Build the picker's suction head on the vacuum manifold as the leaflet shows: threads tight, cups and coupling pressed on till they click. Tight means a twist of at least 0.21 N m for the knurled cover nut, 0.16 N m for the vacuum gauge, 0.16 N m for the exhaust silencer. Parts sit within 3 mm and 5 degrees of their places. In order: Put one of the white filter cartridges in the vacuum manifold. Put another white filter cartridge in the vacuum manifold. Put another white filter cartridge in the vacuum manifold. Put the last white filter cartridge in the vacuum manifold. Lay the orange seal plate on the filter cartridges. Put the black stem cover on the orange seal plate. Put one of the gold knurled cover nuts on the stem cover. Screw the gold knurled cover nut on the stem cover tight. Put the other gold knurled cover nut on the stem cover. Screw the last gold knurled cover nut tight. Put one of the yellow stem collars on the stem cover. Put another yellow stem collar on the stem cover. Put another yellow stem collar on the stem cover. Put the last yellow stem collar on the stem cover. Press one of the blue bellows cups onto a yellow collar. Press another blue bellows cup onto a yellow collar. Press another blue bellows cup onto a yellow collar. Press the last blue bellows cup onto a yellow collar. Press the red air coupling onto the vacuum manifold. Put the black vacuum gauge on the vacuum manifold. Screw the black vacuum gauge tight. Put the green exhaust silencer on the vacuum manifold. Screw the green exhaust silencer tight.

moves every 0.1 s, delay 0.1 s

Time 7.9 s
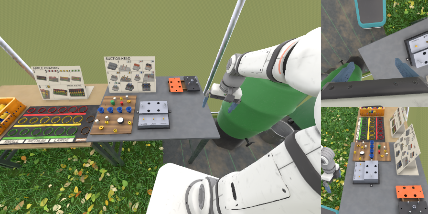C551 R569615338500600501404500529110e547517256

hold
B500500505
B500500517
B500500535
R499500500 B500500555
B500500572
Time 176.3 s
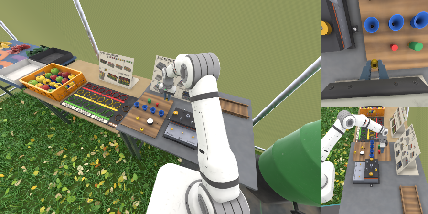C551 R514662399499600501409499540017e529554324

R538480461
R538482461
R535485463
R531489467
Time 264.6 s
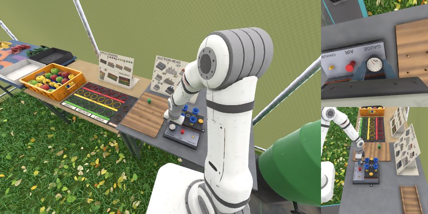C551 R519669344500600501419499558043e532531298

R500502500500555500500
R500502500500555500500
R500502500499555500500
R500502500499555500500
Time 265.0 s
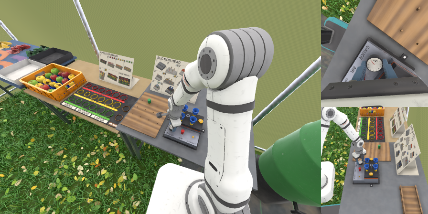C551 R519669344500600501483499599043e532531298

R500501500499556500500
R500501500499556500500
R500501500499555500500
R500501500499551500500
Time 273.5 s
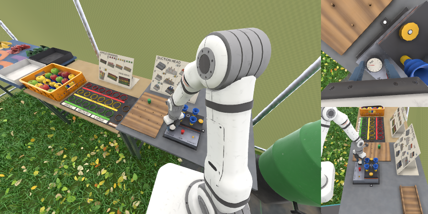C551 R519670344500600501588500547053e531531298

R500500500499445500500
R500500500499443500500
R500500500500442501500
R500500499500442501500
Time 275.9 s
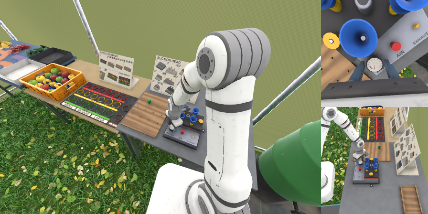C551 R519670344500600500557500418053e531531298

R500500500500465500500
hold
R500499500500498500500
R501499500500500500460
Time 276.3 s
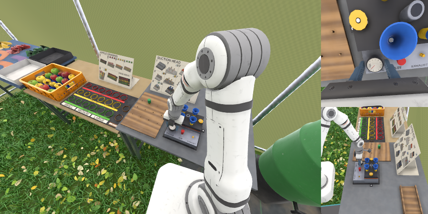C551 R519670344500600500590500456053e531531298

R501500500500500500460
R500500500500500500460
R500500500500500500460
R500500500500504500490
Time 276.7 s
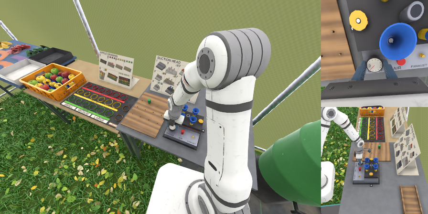C551 R519670344500600500590500457044e531531298

R500500500500523500490
R500500500500544500490
R499500500500555500500
R499500500500557500500
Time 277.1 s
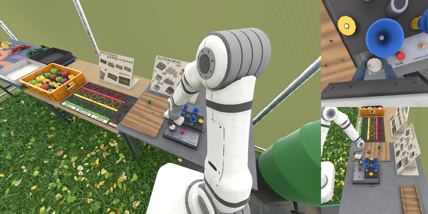C551 R519670344500600500572500431044e532531298

R499500500500558500500
R499500500500558500500
R499500500500558499500
R499500500500558499500
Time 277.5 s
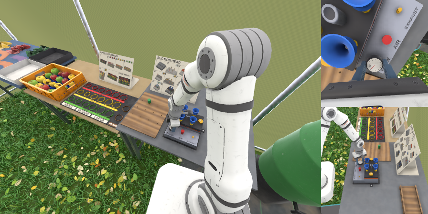C551 R519670344499600500498500400044e532531298

R499500501500557500500
R499500501500557500500
R499500501500558500500
R499500501501558500500
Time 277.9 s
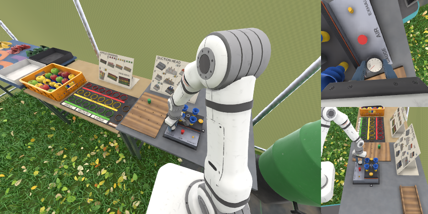C551 R519670344500600500426500433044e531531299

R499500501501558500500
R500500501500557499500
R500500501500557499500
R500500501500558499500
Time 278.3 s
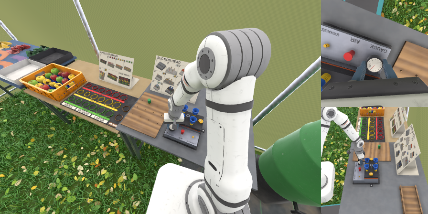C551 R519670344499600500400499509044e532531298

R500500501500558499500
R500500501500558499500
R500500501500557499500
R501500501500557499500
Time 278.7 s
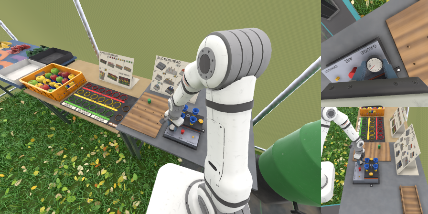C551 R519670344499600501440499580044e532531298

R501500501499557499500
R501500501499558499500
R501500500499558499500
R501500500499558499500
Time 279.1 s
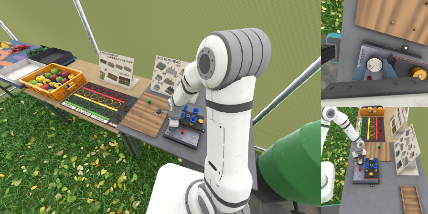C551 R519670344499600501517499599044e532531298

R501500500499558500500
R501500500499554500500
R500500500499534500500
R500500500500514500500
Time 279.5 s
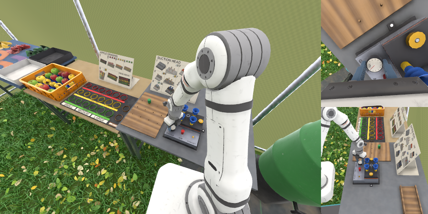C551 R519670344500600501583500556044e531531298

hold
hold
R500500500500499500514
R500500500500499500509
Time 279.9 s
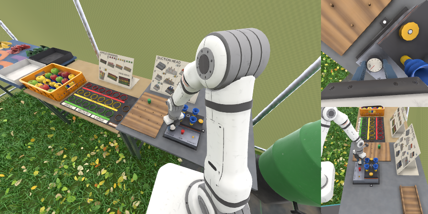C551 R519670344500600501589500545044e531531298

hold
hold
hold
hold
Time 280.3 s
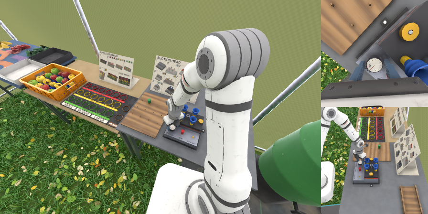C551 R519670344500600501589500546053e531531298

R500500500500497500500
R500500500500477500500
R500500500500456501500
R500500500499445501500
R500499500500443500500
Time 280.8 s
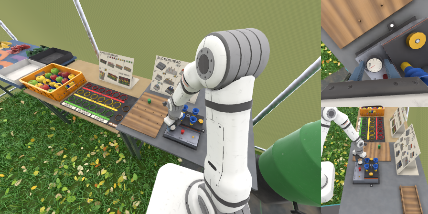C551 R519670344500600501571500571053e531531299

R500499500500442500500
R500500499500442500500
R500500500500442500500
R500500500500442500500
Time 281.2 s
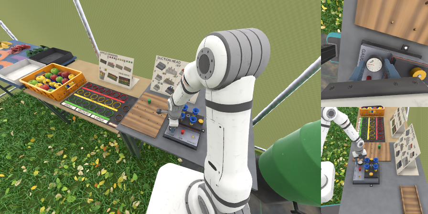C551 R519670344500600500496500600053e531531299

R500500500500442500500
R500500499500442500500
R500500500499442500500
R500499500499442500500
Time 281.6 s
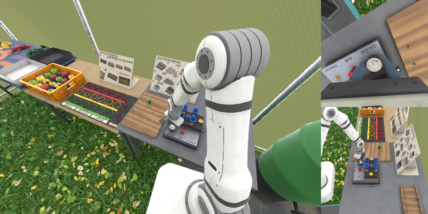C551 R519670344500600501424500565053e531531298

R500500500500442501500
R500500500500442501500
R501500500500442500500
R500500500500442500500
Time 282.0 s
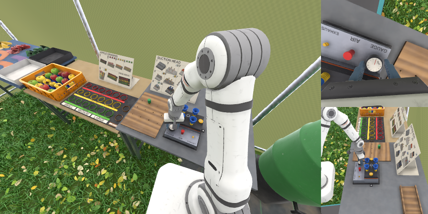C551 R519670344499600500401499487053e531531299

R500500500500442500500
R500500500500442500500
R500500500500442500500
R500500500500442500500
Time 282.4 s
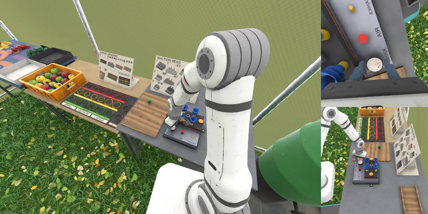C551 R519670344500600500443500418053e531531299

R500499500500442500500
R500499500500442500500
R500500500500443501500
R500500499500443501500
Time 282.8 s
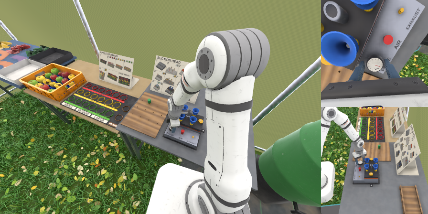C551 R519670344500600500522500402053e531531299

R500500499500442500500
R500500500500445500500
R500500500500465500500
hold
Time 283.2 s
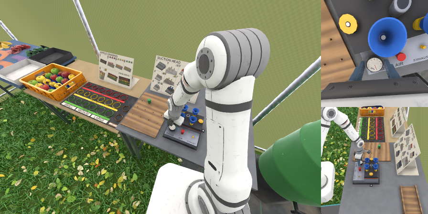C551 R519670344500600500586500449053e531531299

R500499500500498500500
R500499500500500500493
R500500500
hold
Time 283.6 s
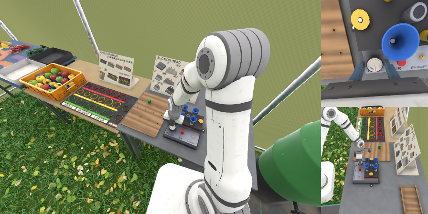C551 R519670344500600500591500459053e531531298

hold
R500500500500500500493
hold
R500500500500503500500
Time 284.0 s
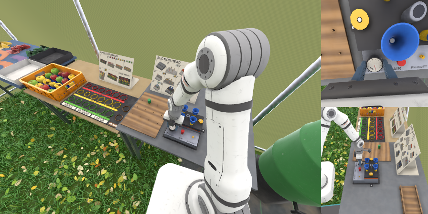C551 R519670344500600500591500459044e531531299

R500500500500522500500
R500500500500542500493
R500500500500552500504
R500500500500554500500
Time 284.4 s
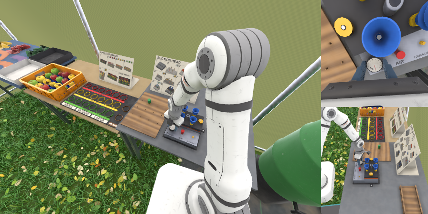C551 R519670344500600500569500427044e531531299

R500500500500555500500
R500500500500555499500
R500500500500555499500
R500500500500555500500
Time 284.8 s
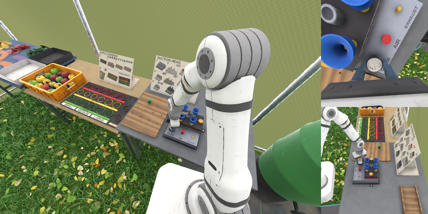C551 R519670344500600500497500400044e531531299

R500500500500555500500
R500500501500555500500
R500500501500555500500
R500500501500555499500
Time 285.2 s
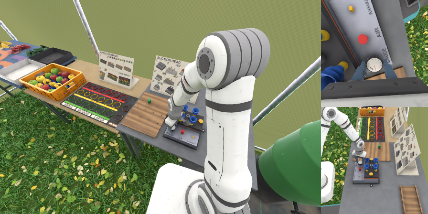C551 R519670344499600500427500431044e532531299

R500500501500554499500
R500500501500554500500
R500500501500555499500
R500500501500555499500
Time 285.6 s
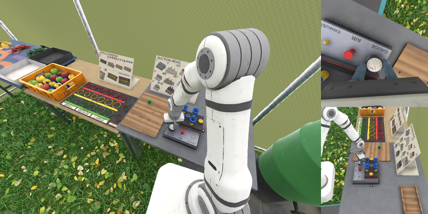C551 R519670344499600500400499502044e532531299

R500500501500555499500
R500500501500554499500
R500500501500549499500
R500500501500544499500
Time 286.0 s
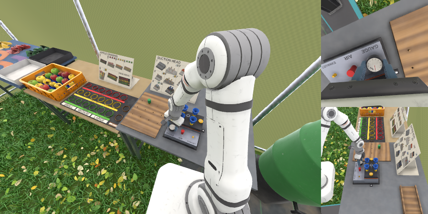C551 R519670344499600500430499572044e532531299

R500500501500536499500
R500500501500529499500
R500500501499522499500
R500500501499518500500
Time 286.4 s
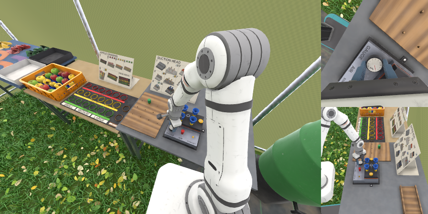C551 R519670344500600501471499596044e531531299

R500500500499513500500
R500500500499509500500
R500500500499505500500
hold
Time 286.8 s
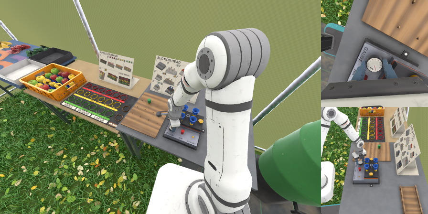C551 R519670344499600501487499599044e531531299

hold
R500500500499501500514
R500500500499501500509
hold
hold
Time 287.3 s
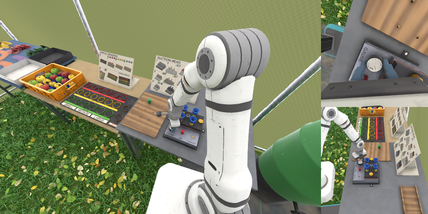C551 R519670344499600501488499599051e531531299

hold
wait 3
R500495500
R500489501
R498480504
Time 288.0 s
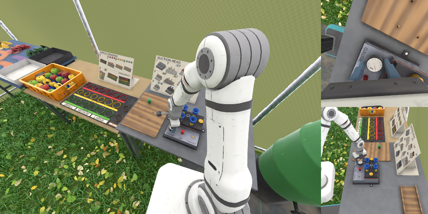C551 R519670344499600500489500599053e532531298

R494474509500498500487
R486474521500493500500
R479478532500488499500
R474485541500485499500
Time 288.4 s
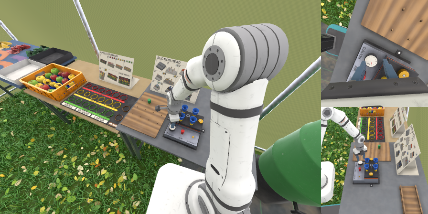C551 R516660348499600500484500599041e532528294

R472491544500483500500
R472497544500482501500
R472501544500482501500
R471503544501482500500
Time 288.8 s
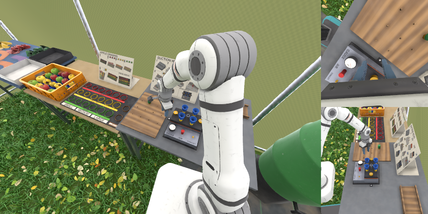C551 R505656365500600500462500592040e527534301

R472505545501482500500
R472507544501482500500
R472510544500482500500
R472512543500482500500
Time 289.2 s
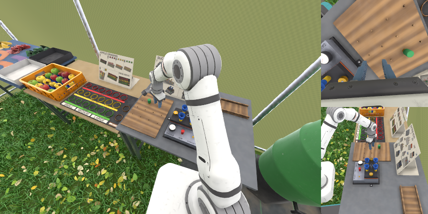C551 R494657384500600500439500579040e520545313

R474513542500482501500
R476514537501485501500
R480514531501489500500
R484515524501493500500
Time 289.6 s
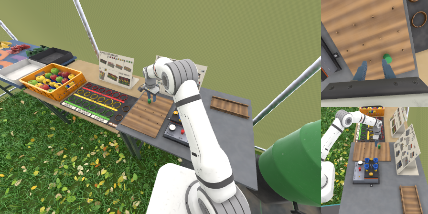C551 R483663401500600500422500562040e514561325

R489514518
R494511510
R497508504500499500500
hold
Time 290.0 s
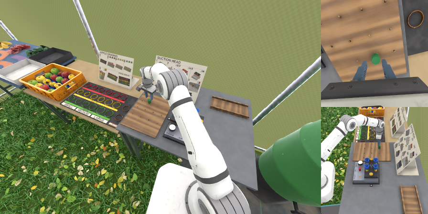C551 R478668409500600500418500557040e510572330

R500501501
hold
R500500500
hold
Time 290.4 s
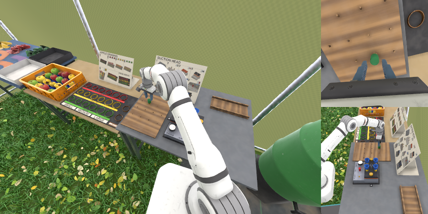C551 R478669409500600500417500556040e510573331

R500504500
R501508501501500501500
R501513501
R500515500
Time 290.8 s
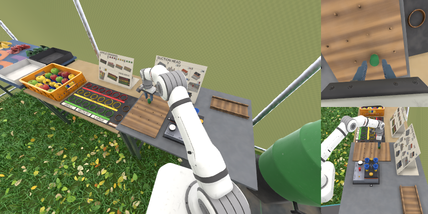C551 R478672410500600501417499556040e510574331

R499513499
R500508500
R501503500
R500501500
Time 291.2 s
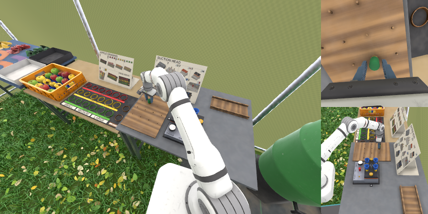C551 R478676410500600501417499556040e510576332

R499500500500500500460
hold
hold
hold
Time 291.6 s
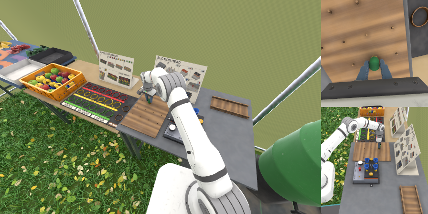C551 R478676410500600501417499556026e510576333

hold
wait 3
R500495499
R501489498
R502481489
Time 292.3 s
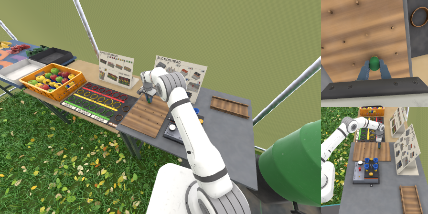C551 R478675409500600501417499556025e510576332

R503477478500498500500
R506476465500493500500
R510479456499487499500
R514483454499483499500
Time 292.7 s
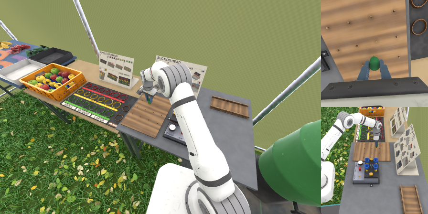C551 R480667399499600501414499551025e511564326

R515486456499481500500
R517488457499481500500
R519489458500481500500
R521490459500480500500
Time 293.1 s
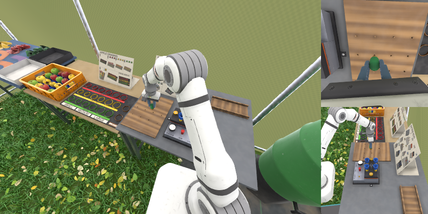C551 R486661381500600501404499526025e515548314

R523491461499480499500
R526492462499481499500
R528493463499481500500
R530494464500481500500
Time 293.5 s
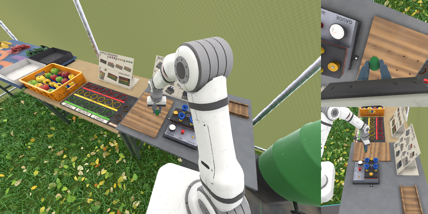C551 R496658364500600501400500498025e521537303

R531494466500481500500
R532495467499481499500
R534496469499480499500
R536497471500480500500
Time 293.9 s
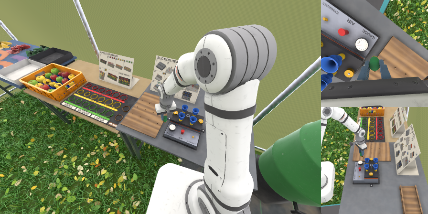C551 R509656351500600501404500471025e529529293

R538498473500481500500
R539499474500481499500
R540501476499481499500
R541502479499481500500
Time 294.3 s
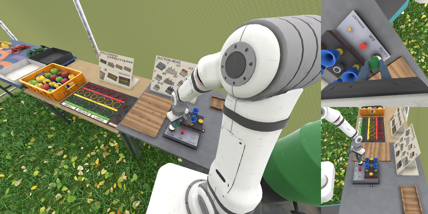C551 R525656339500600501416501445025e536524284

R542504481500481500500
R542507483500483499500
R540509486500487499500
R533512491500492499500
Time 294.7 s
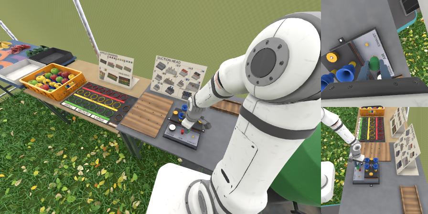C551 R542658332500600501433500426025e543522280

R524514495500496499500
R513513498
R506509500
R502505500500500500500
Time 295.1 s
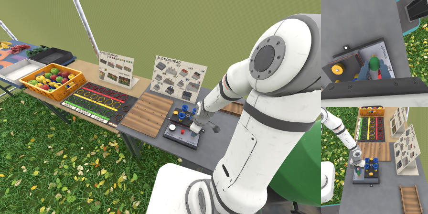C551 R550663329500600501437501422025e547523283

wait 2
R500499500
hold
R501501500
R501502500
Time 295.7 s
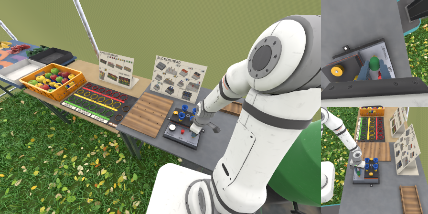C551 R551664329500600501437501422025e548524285

R501504500
R500504500
R500505500
R500505500
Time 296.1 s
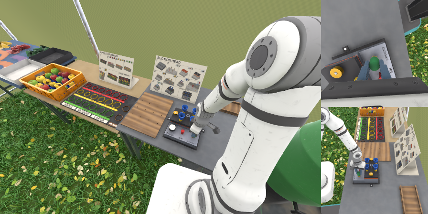C551 R551666330500600501437501422025e548524287

R500505500
R500504500
hold
hold
